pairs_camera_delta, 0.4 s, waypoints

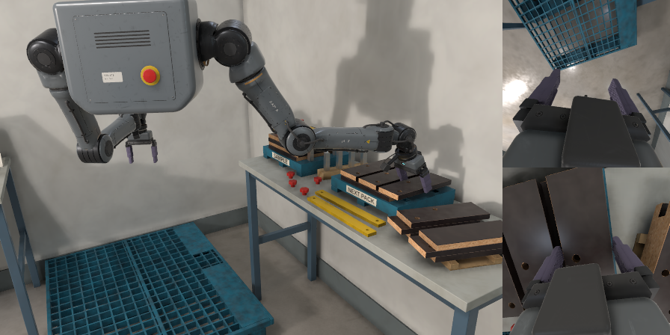R 575 55 1408, 41 77 49, 45 29 -84, 94. L -460 -33 1714, 5 94 34, 100 -3 -7, 94. Base. Camera 1501, -5 -94 -34

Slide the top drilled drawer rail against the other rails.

R: position x=+7 y=-8 z=-4 rotation rx=+8.0 ry=-1.6 rz=+3.3 | L: position x=+1 y=+0 z=+0 | base forward=+0 left=+0 turn_left=+0.0
